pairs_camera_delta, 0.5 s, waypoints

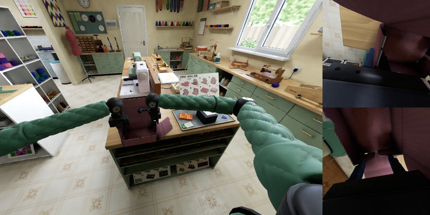R -48 129 735, 0 80 60, -18 -59 79, 66. L -251 157 703, 0 81 59, 98 -12 16, 16. Base. Head -14 36. Camera 620, 0 -80 -59

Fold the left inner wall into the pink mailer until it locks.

R: position x=+1 y=+10 z=+7 rotation rx=-0.3 ry=+0.2 rz=-0.1 grip=+3 | L: position x=-24 y=-24 z=-18 rotation rx=+7.2 ry=+8.3 rz=-8.6 grip=-5 | base forward=+0 left=+0 turn_left=+0.0 | head pan=+0.0 tilt=-0.2
